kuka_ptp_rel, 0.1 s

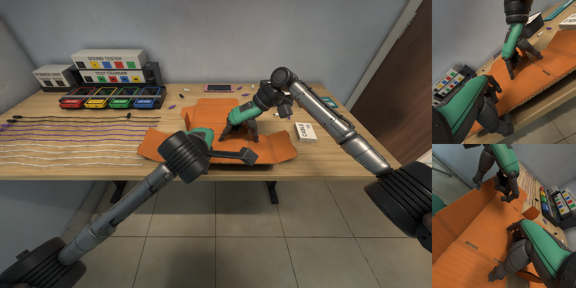R joints 73 24 -47 71 83 -85 -55, 599 -74 813, 0 -2 -100, 2 100 -2, 73, tips 15 -12 123, 13 107 123, 6 43 74, -10 40 66, -22 39 60. L joints 44 20 -47 126 0 -96 48, 504 25 839, 23 -2 -97, -97 5 -23, 32, tips 15 -14 108, 16 -79 108, 6 -43 74, -10 -40 66, -21 -39 60. Torso joints 156. Base. Head 0 31. Camera 192 -1 1198, 71 0 -71, 0 -100 0

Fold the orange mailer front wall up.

R: GRIP(71.4)
L: PTP_REL {A1 1.44, A2 -1.17, A3 1.09, A4 -2.81, A5 1.88, A6 -0.15, A7 -1.18}
L: GRIP(29.2)
